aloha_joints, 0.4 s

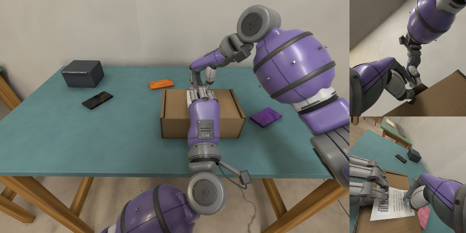R joints 96 23 -37 78 68 -87 -21, 622 -79 97, 0 1 -100, 53 85 1, 0, tips 15 44 124, 21 52 125, 5 49 124, -12 51 122. L joints 56 5 -62 109 -75 -65 71, 539 -74 117, 95 0 -31, -31 0 -95, 23, tips 15 -25 124, 21 -63 125, 5 -63 125, -12 -64 122. Torso joints 358. Base. Head 0 42. Camera 190 0 384, 74 0 -67, 0 -100 0
[0.974, 0.084, -1.081, 1.907, -1.302, -1.141, 1.237, 0.24, 0.015, -0.025, 0.124, 0.021, -0.063, 0.125, 0.005, -0.063, 0.125, -0.012, -0.064, 0.122, 1.676, 0.399, -0.653, 1.368, 1.184, -1.518, -0.361, 0.00, 0.015, 0.044, 0.124, 0.021, 0.052, 0.125, 0.005, 0.049, 0.124, -0.012, 0.051, 0.122, 0.358, 0.000, 0.000, 0.000, 0.000, 0.733]

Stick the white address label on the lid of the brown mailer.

[0.948, 0.086, -1.096, 1.943, -1.320, -1.155, 1.216, 0.19, 0.015, -0.030, 0.124, 0.021, -0.062, 0.125, 0.005, -0.062, 0.125, -0.012, -0.064, 0.122, 1.668, 0.400, -0.657, 1.364, 1.180, -1.513, -0.366, 0.00, 0.017, 0.059, 0.118, 0.020, 0.043, 0.121, 0.005, 0.046, 0.123, -0.012, 0.051, 0.122, 0.357, 0.000, 0.000, 0.000, -0.001, 0.733]
